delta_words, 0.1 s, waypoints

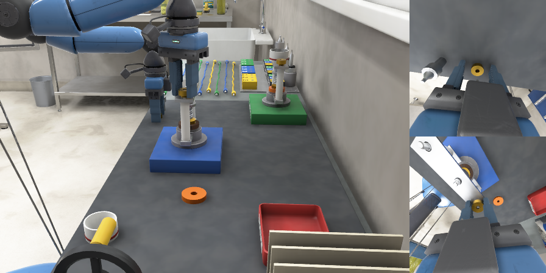R -46 244 830, 0 100 0, 86 0 -50, 27. L -147 413 1146, 0 100 0, -6 0 -100, 57. Base. Camera 1288, 0 39 92, 100 1 0

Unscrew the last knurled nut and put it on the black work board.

R left 1 ccw 16 close 26 L up 1 B500500500
